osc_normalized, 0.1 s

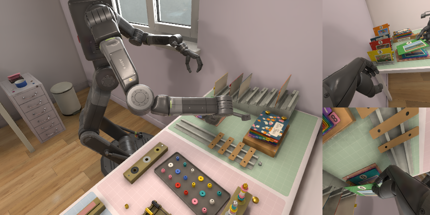R 431 -399 74, 52 82 -24, -37 -4 -93, 0, tips 15 41 124, 17 52 125, 7 45 63, -10 43 56, -22 42 50. L 491 -41 116, -6 -37 -93, -80 58 -18, 31, tips 15 -24 124, 21 -70 125, 4 -69 125, -12 -70 122, -28 -72 109. Base. Camera 1 -998 644, 21 77 -60, 95 -31 -7

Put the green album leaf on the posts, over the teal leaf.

[0.003, 0.000, -0.026, 0.001, -0.012, 0.001, 1.00, 0.000, 0.000, 0.000, 0.000, 0.000, 0.000, 0.000, 0.000, 0.000, 0.000, 0.000, 0.000, 0.000, 0.000, 0.000, 0.000, 0.000, 0.000, 0.000, 0.000, 0.000, 0.35, 0.000, 0.000, 0.000, 0.000, 0.000, 0.000, 0.000, 0.000, 0.000, 0.000, 0.000, 0.000, 0.000, 0.000, 0.000, 0.000, 0.000, 0.000]
